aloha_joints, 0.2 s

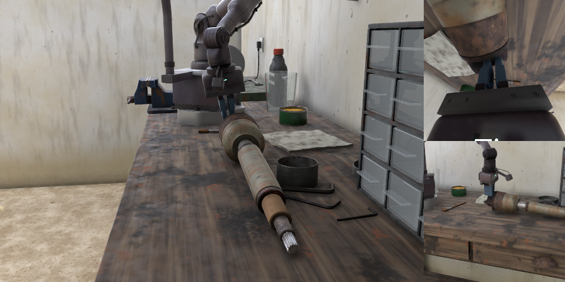R joints 23 62 -55 99 66 64 -45, 220 -355 980, 9 14 -99, -87 -48 -14, 8. Camera 626 -1290 1169, -42 87 -25, 90 43 -2
[0.404, 1.090, -0.963, 1.721, 1.146, 1.121, -0.786, 0.09]

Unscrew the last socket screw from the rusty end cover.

[0.405, 1.097, -0.957, 1.716, 1.145, 1.123, -0.779, 0.25]
